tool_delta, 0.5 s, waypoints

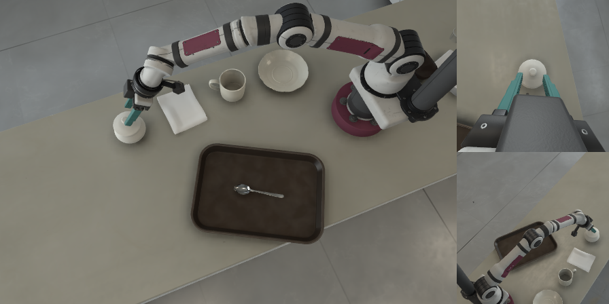R -263 841 442, -50 87 -5, -10 0 99, 42. Camera 967, 0 93 37, 100 0 0

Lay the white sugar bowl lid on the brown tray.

R500500536
